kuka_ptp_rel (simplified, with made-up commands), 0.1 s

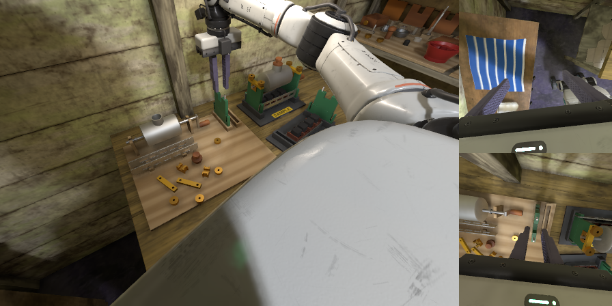R joints 88 49 -77 54 -98 99 18, 564 -466 170, 0 0 -100, -25 -97 0, 28. L joints -34 128 37 86 121 -89 19, 466 398 295, 0 0 -100, 0 -100 0, 128. Torso joints 383. Base. Head -46 50. Camera 124 -55 528, 45 -46 -77, -72 -70 0

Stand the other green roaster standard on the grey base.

R: PTP_REL {A1 -0.11, A2 -0.04, A3 -0.02, A4 0.02, A5 0.00, A6 -0.11, A7 0.07}
